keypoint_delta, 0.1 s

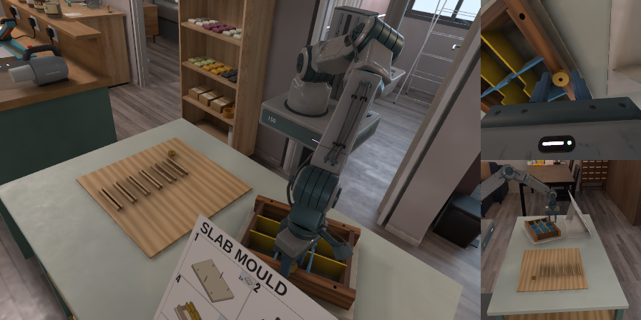R 166 562 396, 0 100 0, -74 0 -68, 35. Base. Camera 1454, 5 59 81, 100 -9 0

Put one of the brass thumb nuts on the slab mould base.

R500500500477499521522499481 B500500500
